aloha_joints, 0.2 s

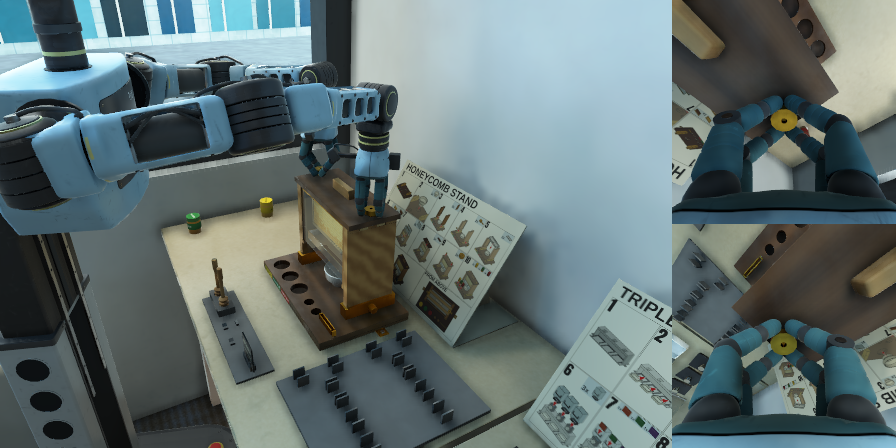R joints 99 -4 -110 49 -70 81 161, 561 22 283, 0 0 -100, 36 93 0, 3, tips 19 -10 130, 19 9 130, -19 9 130, -19 -9 130. L joints 74 56 -72 102 -98 97 -160, 484 259 282, 0 0 -100, -91 40 0, 1, tips 19 8 129, 19 -9 130, -19 -7 129, -19 9 130. Torso joints 802. Base. Camera 360 -822 717, 13 87 -48, 99 -15 0
[1.297, 0.975, -1.248, 1.778, -1.703, 1.690, -2.788, 0.01, 0.019, 0.008, 0.129, 0.019, -0.009, 0.130, -0.019, -0.007, 0.129, -0.019, 0.009, 0.130, 1.731, -0.061, -1.916, 0.862, -1.220, 1.409, 2.807, 0.03, 0.019, -0.010, 0.130, 0.019, 0.009, 0.130, -0.019, 0.009, 0.130, -0.019, -0.009, 0.130, 0.802, 0.000, 0.000, 0.000]

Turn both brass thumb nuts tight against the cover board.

[1.297, 0.971, -1.244, 1.771, -1.702, 1.694, -2.440, 0.21, 0.019, 0.020, 0.131, 0.019, -0.020, 0.131, -0.019, -0.021, 0.131, -0.019, 0.019, 0.131, 1.720, -0.061, -1.894, 0.854, -1.241, 1.422, 2.453, 0.20, 0.018, -0.018, 0.132, 0.019, 0.020, 0.131, -0.019, 0.021, 0.132, -0.019, -0.021, 0.132, 0.802, 0.000, 0.000, 0.000]
